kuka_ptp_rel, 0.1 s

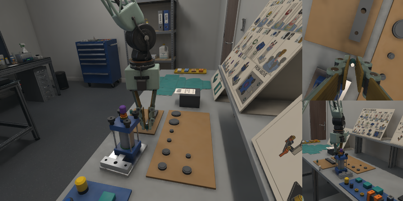R joints -19 41 109 0 30 119, 723 242 866, 0 0 -100, 98 -18 0, 15. Torso joints 99. Camera 707 -368 1248, 6 91 -42, 99 -9 -5

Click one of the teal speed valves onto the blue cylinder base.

PTP_REL {A1 0.00, A2 -0.74, A3 -0.26, A4 0.00, A5 1.01, A6 0.00}
GRIP(8.1)
